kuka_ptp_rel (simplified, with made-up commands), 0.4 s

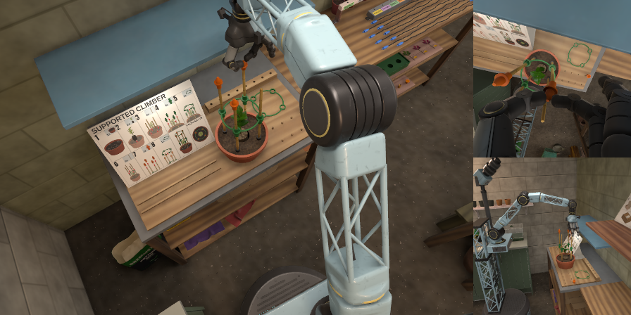R joints 16 40 13 65 -9 77 69, 845 -131 1286, -3 0 -100, 28 -96 -1, 7, tips 0 -21 158, 30 94 176, 0 9 152, -30 94 176. Torso joints 638. Base. Camera 209 182 2051, 40 -16 -90, -44 -90 -3

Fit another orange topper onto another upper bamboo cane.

PTP_REL {A1 -0.03, A2 0.07, A3 -0.04, A4 0.22, A5 0.01, A6 -0.29, A7 0.03}
GRIP(0.0)
SET_middle({middle_x 0.0, middle_y 1.1, middle_z 0.9})
